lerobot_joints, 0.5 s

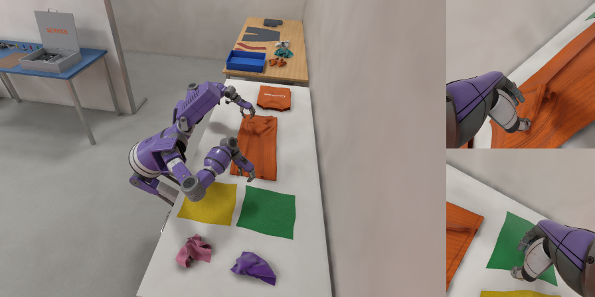R joints 143 58 -81 124 -109 99 -99, 515 -211 921, 0 0 -100, 94 -33 0, 35, tips 15 22 124, 21 72 125, 4 72 125, -12 73 122. L joints 118 102 -66 122 88 -51 11, 483 392 898, 23 -2 -97, -95 20 -23, 35, tips 15 -22 124, 21 -71 126, 4 -72 125, -13 -72 122. Torso joints 222. Base. Camera 514 -1187 1956, -10 75 -66, 99 14 2
{"right_j1.pos": 143.0, "right_j2.pos": 57.9, "right_j3.pos": -80.7, "right_j4.pos": 124.2, "right_j5.pos": -108.6, "right_j6.pos": 99.3, "right_j7.pos": -99.1, "right_grip.pos": 36, "right_thumb_x.pos": 14.6, "right_thumb_y.pos": 22.2, "right_thumb_z.pos": 124.2, "right_index_x.pos": 20.7, "right_index_y.pos": 71.8, "right_index_z.pos": 125.2, "right_middle_x.pos": 3.7, "right_middle_y.pos": 71.7, "right_middle_z.pos": 125.2, "right_ring_x.pos": -12.4, "right_ring_y.pos": 72.6, "right_ring_z.pos": 121.5, "left_j1.pos": 118.2, "left_j2.pos": 102.2, "left_j3.pos": -66.5, "left_j4.pos": 121.5, "left_j5.pos": 88.4, "left_j6.pos": -50.8, "left_j7.pos": 11.3, "left_grip.pos": 36, "left_thumb_x.pos": 14.8, "left_thumb_y.pos": -21.9, "left_thumb_z.pos": 124.3, "left_index_x.pos": 21.4, "left_index_y.pos": -71.5, "left_index_z.pos": 125.7, "left_middle_x.pos": 4.0, "left_middle_y.pos": -72.2, "left_middle_z.pos": 125.3, "left_ring_x.pos": -12.5, "left_ring_y.pos": -72.3, "left_ring_z.pos": 121.7, "t1.pos": 222.0, "forward.pos": 0.0, "left.pos": 0.0, "turn_left.pos": 0.0}

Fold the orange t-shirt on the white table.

{"right_j1.pos": 141.6, "right_j2.pos": 59.0, "right_j3.pos": -78.9, "right_j4.pos": 128.4, "right_j5.pos": -106.5, "right_j6.pos": 94.2, "right_j7.pos": -105.9, "right_grip.pos": 36, "right_thumb_x.pos": 14.8, "right_thumb_y.pos": 22.2, "right_thumb_z.pos": 124.2, "right_index_x.pos": 20.7, "right_index_y.pos": 72.3, "right_index_z.pos": 125.2, "right_middle_x.pos": 3.7, "right_middle_y.pos": 71.8, "right_middle_z.pos": 125.1, "right_ring_x.pos": -12.4, "right_ring_y.pos": 72.6, "right_ring_z.pos": 121.5, "left_j1.pos": 119.7, "left_j2.pos": 81.7, "left_j3.pos": -57.6, "left_j4.pos": 117.6, "left_j5.pos": 89.4, "left_j6.pos": -68.8, "left_j7.pos": 10.4, "left_grip.pos": 36, "left_thumb_x.pos": 14.8, "left_thumb_y.pos": -22.0, "left_thumb_z.pos": 124.3, "left_index_x.pos": 21.4, "left_index_y.pos": -71.5, "left_index_z.pos": 125.7, "left_middle_x.pos": 3.9, "left_middle_y.pos": -72.2, "left_middle_z.pos": 125.0, "left_ring_x.pos": -12.1, "left_ring_y.pos": -72.3, "left_ring_z.pos": 121.2, "t1.pos": 222.0, "forward.pos": 0.0, "left.pos": 0.0, "turn_left.pos": 0.0}
